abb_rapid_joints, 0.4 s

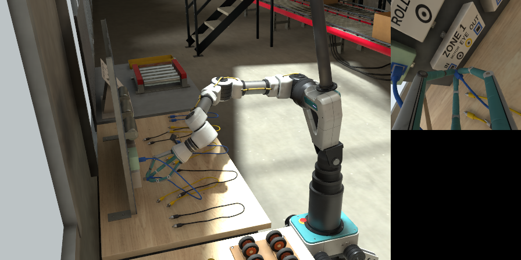R joints 108 5 -95 68 -136 70 73, 864 89 95, 83 -7 -56, -56 -5 -83, 9, tips 0 -9 199, 11 6 199, -10 6 199. Torso joints 209. Base. Camera 963 1562 986, -18 -88 -43, -97 23 -7
MoveAbsJ [107.8,5.5,-95.5,68.1,-136.3,69.7,72.6], vmax, fine, tool0;
g_MoveTo 9.4;
Set_thumb [0.0,-9.2,198.5];
Set_index [11.0,6.3,198.8];
Set_middle [-9.8,6.0,198.8];
Set_torso [209.2];
Set_base [0.0,0.0,0.0];

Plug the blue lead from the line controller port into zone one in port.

MoveAbsJ [107.7,3.8,-96.2,65.4,-137.7,69.6,72.0], vmax, fine, tool0;
g_MoveTo 0.0;
Set_thumb [0.0,-4.2,197.5];
Set_index [-6.0,1.3,191.8];
Set_middle [6.1,0.6,192.9];
Set_base [-0.1,0.0,0.0];
